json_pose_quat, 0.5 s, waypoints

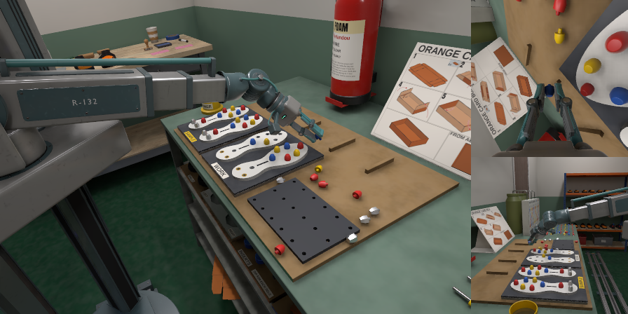R 533 545 87, 72 19 -67, -69 3 -72, 17. Base. Camera 740 -208 525, -46 70 -54, 87 47 -12
{"arm": {"position": [0.533, 0.545, 0.087], "rotation": [0.344, -0.662, 0.632, -0.212], "gripper": 0.017}, "base": [0.000, 0.000, 0.000]}

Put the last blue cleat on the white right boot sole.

{"arm": {"position": [0.439, 0.562, 0.080], "rotation": [0.305, -0.347, 0.887, -0.001], "gripper": 0.000}}
